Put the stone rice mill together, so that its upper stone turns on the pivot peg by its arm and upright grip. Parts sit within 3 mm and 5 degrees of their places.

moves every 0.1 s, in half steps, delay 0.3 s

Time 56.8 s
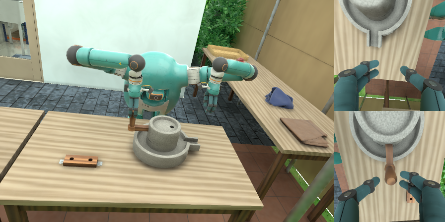C530 R483635473503600497510497401048t500468645i512533647m488532647e413590499 L576631502500600500484500599047t500533645i512470646m488469647e633591547

R463468544
R456488554
R453498557
R455500556
R463500547
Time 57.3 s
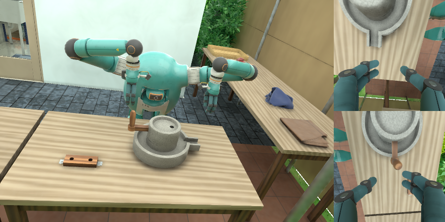C530 R477622481504600497510497401055t500463645i512536646m488535647e409585504 L576631502500600500484500599047t500533645i512470646m488469647e633591547

R475500532e474498525
R487500515e487496515
hold
hold
hold
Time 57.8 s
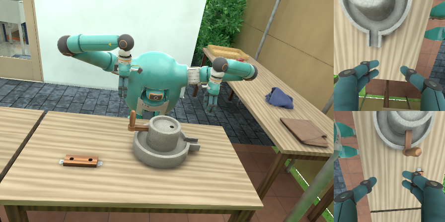C530 R468622493504600497510496401055t500463645i512536646m488535647e397585513 L576631502500600500484500599047t500533645i512470646m488469647e633591547

hold
hold
hold
hold
hold
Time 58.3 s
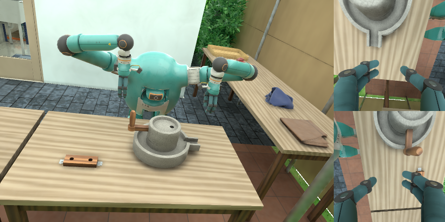C530 R467622493504600497510497401055t500463645i512536646m488535647e397585514 L576631502500600500484500599047t500533645i512470646m488469647e633591547

hold
hold
hold
hold
hold
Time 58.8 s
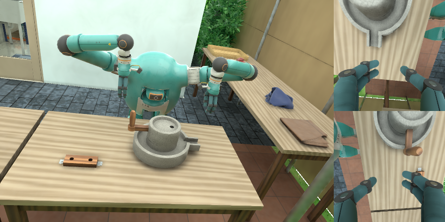C530 R467622493504600497510497401055t500463645i512536646m488535647e397585514 L576631502500600500484500599047t500533645i512470646m488469647e633591547

done
